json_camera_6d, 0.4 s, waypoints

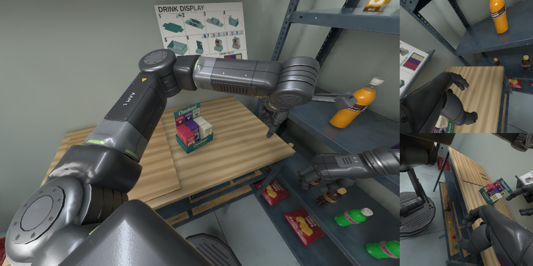R 345 160 401, 2 72 70, -94 -22 26, 31, tips 15 24 124, 24 70 126, 7 70 126, -10 40 66, -22 39 60. L 244 -22 459, 2 71 70, -42 64 -64, 63, tips 15 -8 124, 23 -85 125, 6 -86 125, -10 -41 65, -22 -39 59. Base. Head 35 43. Camera 543, -2 -71 -70
{"right": {"position": [0.345, 0.160, 0.401], "rotation": [-0.337, 0.663, -0.668, -0.941, -0.221, 0.255], "gripper": 0.031, "thumb": [0.015, 0.024, 0.124], "index": [0.024, 0.070, 0.126], "middle": [0.007, 0.070, 0.126], "ring": [-0.010, 0.040, 0.066], "little": [-0.022, 0.039, 0.060]}, "left": {"position": [0.244, -0.022, 0.459], "rotation": [0.908, 0.281, -0.310, -0.417, 0.644, -0.641], "gripper": 0.063, "thumb": [0.015, -0.008, 0.124], "index": [0.023, -0.085, 0.125], "middle": [0.006, -0.086, 0.125], "ring": [-0.010, -0.041, 0.065], "little": [-0.022, -0.039, 0.059]}, "base": [0.000, 0.000, 0.000], "head": [0.602, 0.754]}

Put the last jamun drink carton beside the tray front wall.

{"right": {"position": [0.338, 0.159, 0.396], "rotation": [-0.335, 0.667, -0.665, -0.942, -0.218, 0.257], "gripper": 0.031, "thumb": [0.015, 0.024, 0.124], "index": [0.023, 0.070, 0.126], "middle": [0.007, 0.070, 0.126], "ring": [-0.010, 0.040, 0.066], "little": [-0.021, 0.039, 0.059]}, "left": {"position": [0.237, -0.022, 0.455], "rotation": [0.909, 0.278, -0.311, -0.417, 0.648, -0.637], "gripper": 0.063, "thumb": [0.015, -0.007, 0.124], "index": [0.023, -0.085, 0.125], "middle": [0.006, -0.086, 0.125], "ring": [-0.010, -0.041, 0.065], "little": [-0.021, -0.039, 0.059]}, "base": [0.000, 0.000, 0.000], "head": [0.602, 0.754]}
